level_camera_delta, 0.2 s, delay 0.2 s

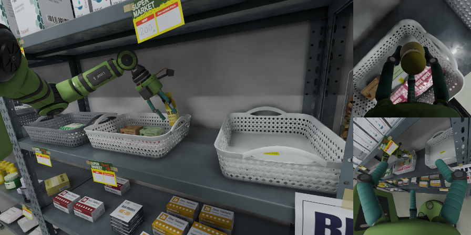R 64 -95 85, 7 22 97, 99 9 -9, 102. L -42 144 641, 50 85 16, 68 -27 -68, 47. Camera 251, -2 25 97, 100 8 0

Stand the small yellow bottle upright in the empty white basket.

R500500500 L506487503504501491491
